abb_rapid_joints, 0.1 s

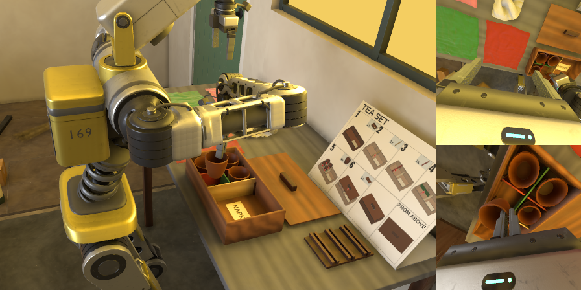R joints 93 -2 -104 93 -79 83 -42, 317 60 141, -14 -14 -98, 70 69 -20, 6. L joints -26 129 31 98 124 -85 25, 418 338 352, 0 0 -100, 0 -100 0, 110. Torso joints 435. Base. Camera -100 -850 803, 34 77 -53, 93 -37 7
T_ROB_R: MoveAbsJ [92.7,-2.4,-104.3,92.6,-79.4,83.0,-41.9], vmax, fine, tool0;
T_ROB_R: g_MoveTo 5.8;
T_ROB_L: MoveAbsJ [-26.0,129.1,30.9,97.9,124.1,-84.5,25.5], vmax, fine, tool0;
T_ROB_L: g_MoveTo 110.0;
Set_torso [434.9];
Set_base [0.0,0.0,0.0];

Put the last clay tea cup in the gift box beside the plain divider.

T_ROB_R: MoveAbsJ [91.0,-4.0,-105.5,90.4,-80.7,82.0,-42.3], vmax, fine, tool0;
T_ROB_R: g_MoveTo 5.5;
